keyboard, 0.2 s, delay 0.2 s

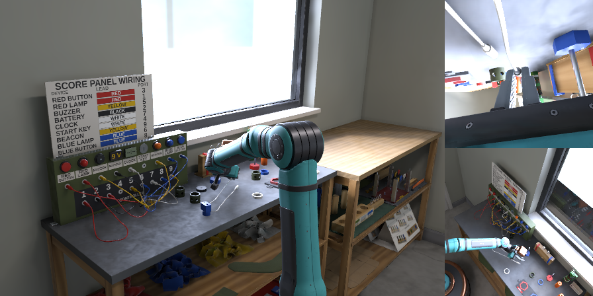R 46 610 1631, 29 58 77, -94 -1 35, 10. Camera 1508, 0 28 96, 100 -1 0

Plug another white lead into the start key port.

> a13 r34 s29 q6 x10
